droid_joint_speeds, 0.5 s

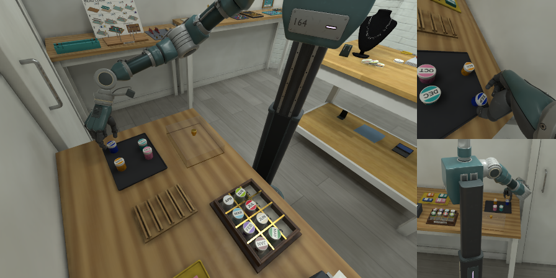R joints 9 48 -3 61 79 -52 -52, 497 -493 63, -1 2 -100, 95 32 0, 31, tips 15 15 124, 15 79 125, 6 43 74, -10 40 66, -22 39 59. Torso joints 901. Base. Camera 735 96 586, -61 -38 -69, -56 83 4

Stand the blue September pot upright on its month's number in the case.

[0.05, -0.06, -0.02, -0.14, 0.01, 0.03, -0.12, 0.77, 0.000, 0.013, 0.000, 0.000, -0.014, 0.000, 0.000, 0.000, 0.000, 0.000, 0.000, 0.000, 0.000, 0.000, 0.000, 0.000, 0.000, 0.000, 0.000]
